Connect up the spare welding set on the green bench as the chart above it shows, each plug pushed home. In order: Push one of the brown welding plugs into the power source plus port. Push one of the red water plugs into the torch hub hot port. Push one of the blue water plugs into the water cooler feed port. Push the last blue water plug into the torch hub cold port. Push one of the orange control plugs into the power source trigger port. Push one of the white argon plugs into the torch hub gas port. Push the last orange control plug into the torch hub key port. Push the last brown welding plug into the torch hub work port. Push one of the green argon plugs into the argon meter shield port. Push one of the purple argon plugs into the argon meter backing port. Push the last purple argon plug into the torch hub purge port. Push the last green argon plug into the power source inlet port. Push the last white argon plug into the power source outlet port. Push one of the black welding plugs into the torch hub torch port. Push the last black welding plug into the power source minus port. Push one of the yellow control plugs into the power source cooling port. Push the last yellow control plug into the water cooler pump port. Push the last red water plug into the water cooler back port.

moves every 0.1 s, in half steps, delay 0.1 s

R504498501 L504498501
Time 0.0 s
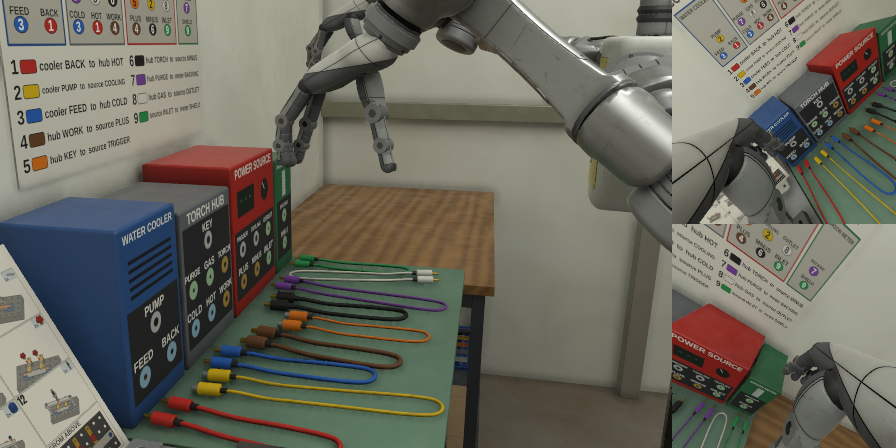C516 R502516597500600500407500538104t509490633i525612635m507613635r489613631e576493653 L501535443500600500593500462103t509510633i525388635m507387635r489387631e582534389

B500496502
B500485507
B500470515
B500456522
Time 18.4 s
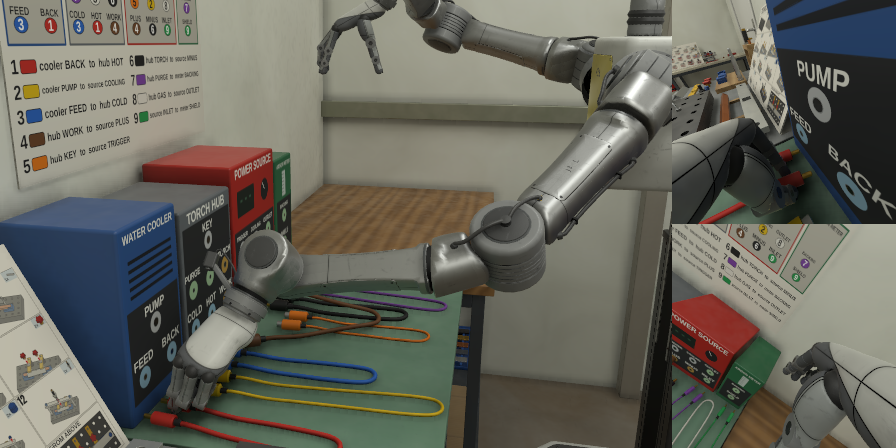C516 R508516618500600500403500522104t509490633i525612635m507613635r489613631e572493685 L446625457466593515533497594002t516463634i517436635m507453577r489457568e562571472

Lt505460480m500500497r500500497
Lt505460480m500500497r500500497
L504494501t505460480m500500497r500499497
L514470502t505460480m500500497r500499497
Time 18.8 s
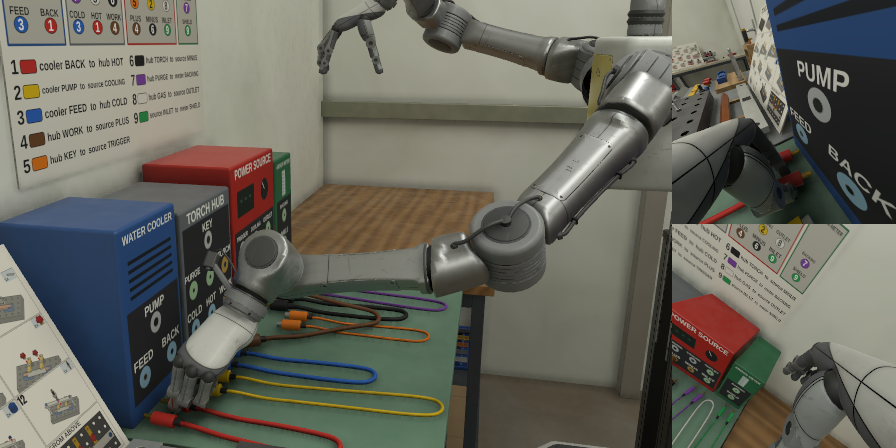C516 R508516618500600500403500522104t509490633i525612635m507613635r489613631e572493685 L446625457466593515533497594002t516462634i517436635m507453573r489456565e562571472

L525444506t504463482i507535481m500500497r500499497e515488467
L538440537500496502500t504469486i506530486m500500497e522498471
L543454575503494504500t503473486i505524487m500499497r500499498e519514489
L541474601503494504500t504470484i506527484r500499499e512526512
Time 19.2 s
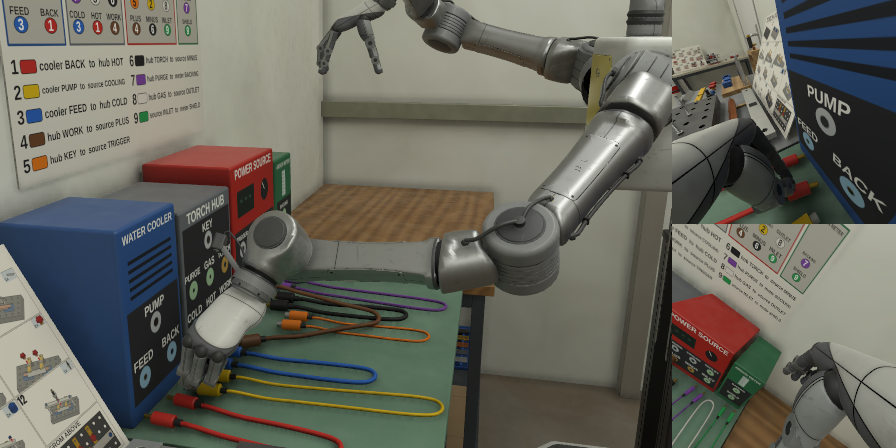C516 R508516617500600500403500522104t509490633i525612635m507613635r489613631e572493685 L452616462464592514531498595000t518454632i518445632m507452569r489455561e568572466

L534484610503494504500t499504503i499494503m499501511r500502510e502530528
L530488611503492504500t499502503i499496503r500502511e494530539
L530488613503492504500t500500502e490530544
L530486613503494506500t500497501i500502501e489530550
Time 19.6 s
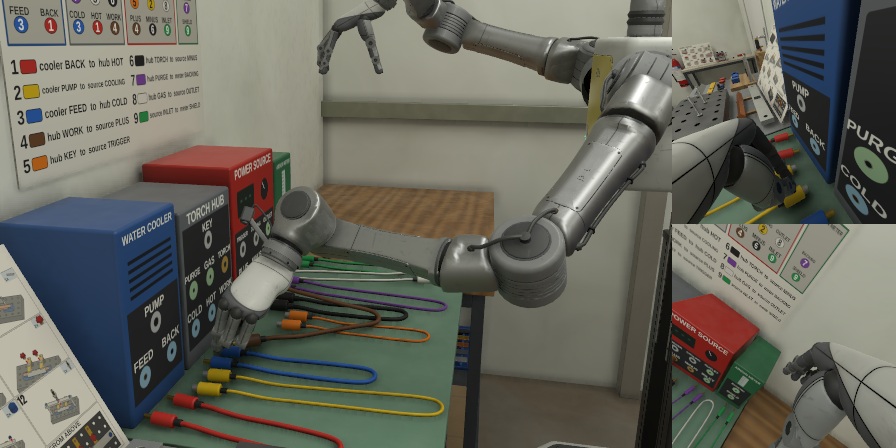C516 R508516618501600500403501522104t509490633i525612635m507613635r489613631e572493685 L458612484460591513527498596000t517457634i518441635m506453579r489457570e568578472

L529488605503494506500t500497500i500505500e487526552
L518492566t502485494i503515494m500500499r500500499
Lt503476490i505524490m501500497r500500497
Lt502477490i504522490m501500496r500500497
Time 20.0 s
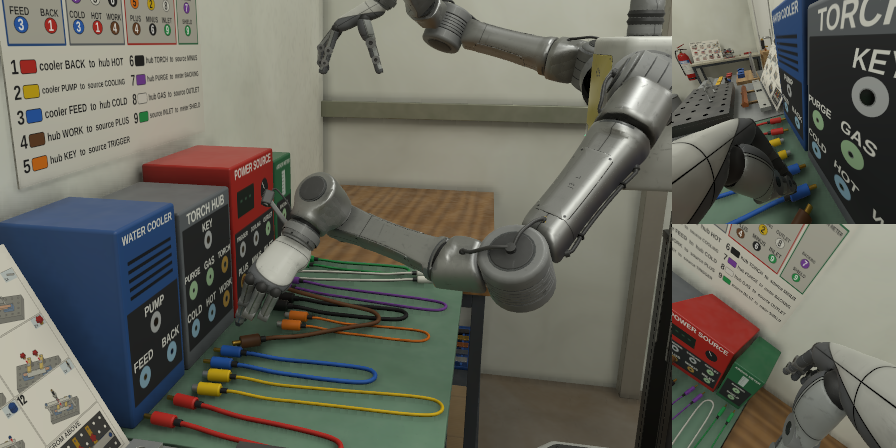C516 R508516618500600500403500522104t509490633i525612635m507613635r489613631e572493685 L462611501457589513523497597000t518454635i518443636m506453579r489457571e567582478

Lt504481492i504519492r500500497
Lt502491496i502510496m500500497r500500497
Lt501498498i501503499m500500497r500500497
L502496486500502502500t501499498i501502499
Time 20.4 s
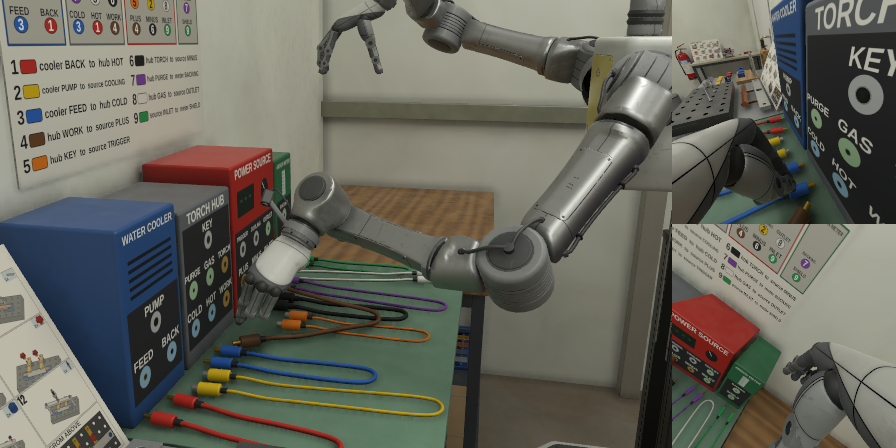C516 R508516618500600500403500522104t509490633i525612635m507613635r489613631e572493685 L462611500457590513523497597000t518455634i518443636m507453574r489457566e567582478

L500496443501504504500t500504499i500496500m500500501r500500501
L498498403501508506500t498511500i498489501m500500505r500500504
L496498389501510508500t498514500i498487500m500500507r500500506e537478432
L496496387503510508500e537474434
